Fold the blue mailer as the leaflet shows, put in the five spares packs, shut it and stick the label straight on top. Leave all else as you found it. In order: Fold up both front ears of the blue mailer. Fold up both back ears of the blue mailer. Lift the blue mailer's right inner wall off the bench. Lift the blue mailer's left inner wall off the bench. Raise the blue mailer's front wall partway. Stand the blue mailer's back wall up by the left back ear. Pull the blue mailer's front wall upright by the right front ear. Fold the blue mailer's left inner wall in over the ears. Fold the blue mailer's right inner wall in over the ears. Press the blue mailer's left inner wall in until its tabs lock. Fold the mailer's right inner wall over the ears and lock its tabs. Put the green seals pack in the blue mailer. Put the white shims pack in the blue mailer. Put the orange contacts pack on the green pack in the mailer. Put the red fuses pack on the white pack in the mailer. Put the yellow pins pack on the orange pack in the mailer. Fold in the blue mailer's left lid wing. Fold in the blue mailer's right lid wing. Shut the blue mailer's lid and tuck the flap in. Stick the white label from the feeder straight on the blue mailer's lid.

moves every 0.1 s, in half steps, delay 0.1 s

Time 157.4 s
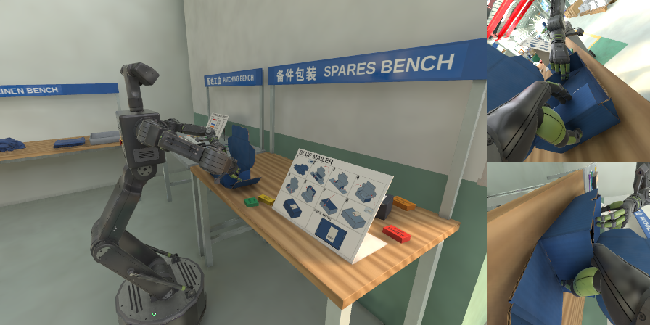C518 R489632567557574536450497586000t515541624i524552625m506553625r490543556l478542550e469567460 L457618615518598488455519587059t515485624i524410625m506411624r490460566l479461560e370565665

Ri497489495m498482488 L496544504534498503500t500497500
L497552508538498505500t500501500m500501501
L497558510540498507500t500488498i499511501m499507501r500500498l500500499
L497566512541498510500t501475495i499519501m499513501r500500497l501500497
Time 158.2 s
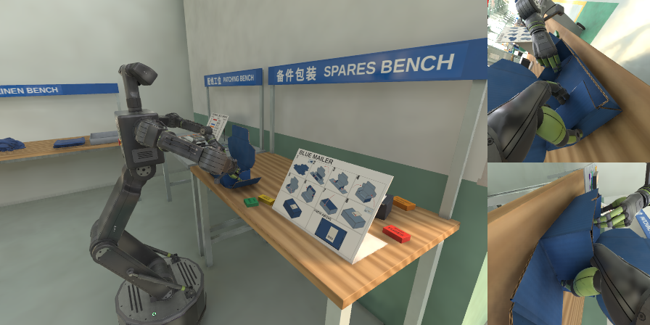C518 R489632566557574536450497586000t515540624i523552624m506552625r490543556l478542550e470567461 L458618613528594519456495590060t517487625i521409623m506415620r490460562l479460556e374556665

Lm500514502r500500497l500500498
hold
Li499524499r500499497l500500498
hold
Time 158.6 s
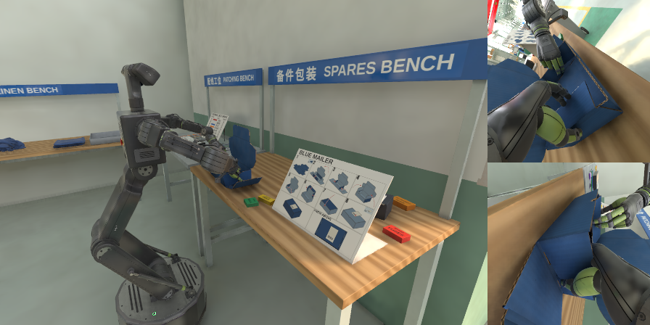C518 R490632567557574535450497586000t516541624i524553625m506552624r490543556l478542550e470566461 L459618614528595511457502590057t516485625i523408625m506417623r491460559l479460554e372557666

hold
R500504496500500500500 Lt503465490r499499499l500499499
hold
L496506504
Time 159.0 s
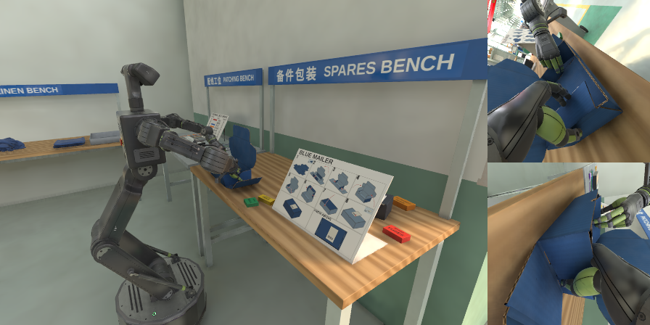C518 R490632567557574535450497586000t516541624i524553625m506552624r490543556l478542550e470566461 L459618614528595512456501590057t516485625i523409625m506418623r490459557l479459552e372557666

Li498524499r500499499l500499499
hold
hold
hold
hold
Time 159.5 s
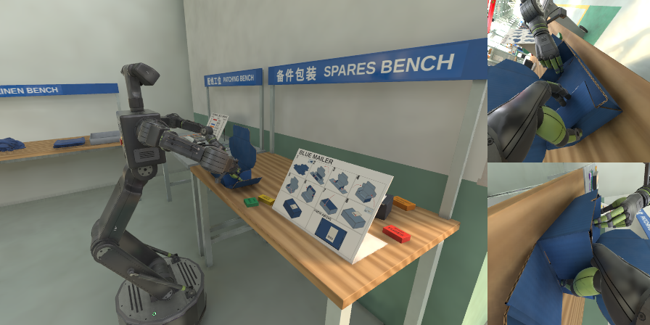C518 R490632567557574535450497586000t516541624i524553625m506552624r490543556l478542550e470566460 L459618614528595512457501590057t516485625i523408625m506417623r490458556l478458551e372557666

hold
hold
hold
hold
hold
hold
Lt504465490r500499499
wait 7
L496504504t502482497i499512500m500506500
L496502504t499500500i500499500m500501500
L496498504t500502500i500498500m500498500
L496496506504498504500t500504500i500496500m500496500
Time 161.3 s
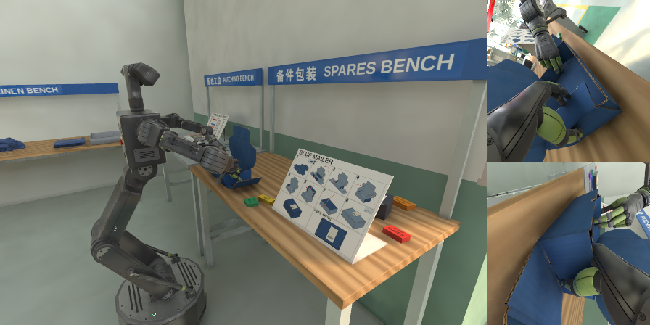C518 R490632567557574536450497586000t516541624i524553625m506552624r490543556l478542550e470566460 L459617614528595513457500590060t516487625i523407625m506417623r490457556l478458551e372557666

L495498508491500509500i500496500m500496500
L497500508477500516500
L497500508468502519500m500499500
L495500508466502519500m500501500
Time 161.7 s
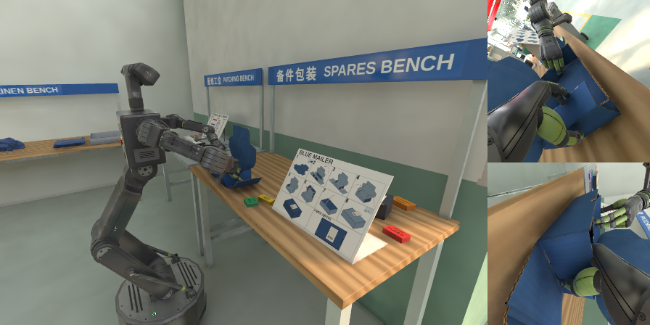C518 R490632567557574536450497586000t516541624i524553625m506552624r490543556l478542550e470566460 L458617615519598499457509590066t517489625i522403625m505413623r490457556l478458551e372560665

L495496512465502513500i501501500
L493492513465502507500i500504500
L488482523468502497500i500507500
L481472533473500490500i500509500m501501501
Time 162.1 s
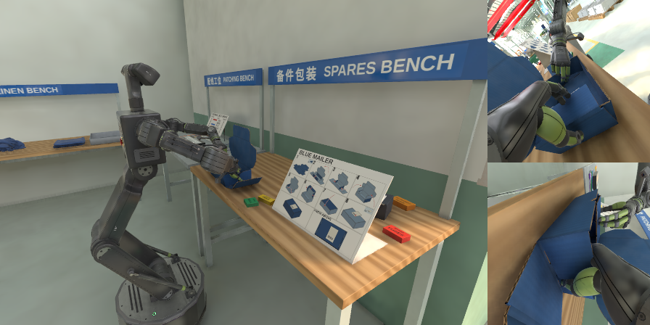C518 R490632567557574536450497586000t516541624i524553625m506552624r490543556l478542550e470566460 L457615617513596474457529586064t517490625i523407625m505414623r490457556l478458551e370566665

L476468542479500488500e461506509
L472472548487500493500t498502499i501504500m501501502r500503510l501502508
L472476552l501502509
L469484554t499502500
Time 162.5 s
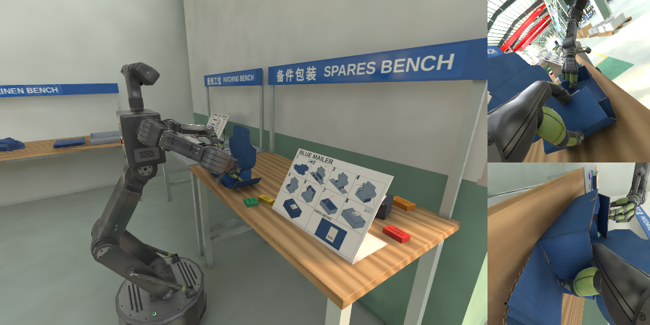C518 R490632567557574536450497586000t515541624i524553625m506552624r490543556l478542550e469566460 L452610627519591464459540582062t515491624i523414625m506414625r490460563l479461557e362567667

L469488556504500502500l500500502
L469496556506500503500l500500501
L471500556508500505500
L472498550509500507500e489478507
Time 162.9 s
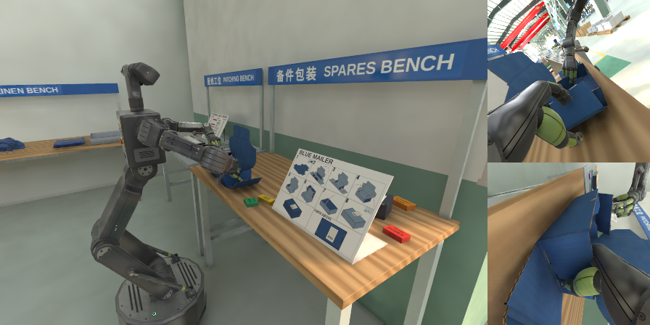C518 R490632567557574536450497586000t515541624i524553625m506552624r490543556l478542550e469566460 L445609639517593467458537583063t515492625i524414625m507415625r490460566l479461560e357565668

L475472532513500507500e487468509
L479442510517500508500e487462509
L480426498517500509500e489460507
L482428494517500509500e494460505
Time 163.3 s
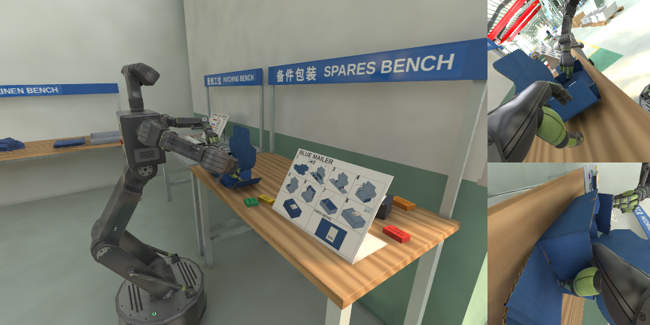C518 R490632567557574535450497586000t516541624i524553625m506552624r490543556l478542550e470566460 L440599644512597478456525586063t515492625i524414625m507415625r490460566l479461560e353557670

L490454495
L496482498
hold
hold
